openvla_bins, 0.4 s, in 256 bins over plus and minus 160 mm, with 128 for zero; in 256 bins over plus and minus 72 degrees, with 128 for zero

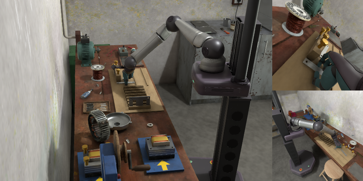R -71 -46 2229, -2 87 50, -14 -50 86, 7, tips 18 31 106, 18 62 108, 6 45 64, -10 43 57, -22 42 51. Base. Camera 994, 2 -89 -46

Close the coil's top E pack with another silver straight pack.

128 116 122 128 128 128 0 128 128 128 128 128 128 128 128 128 128 128 128 128 128 128 128 128 128
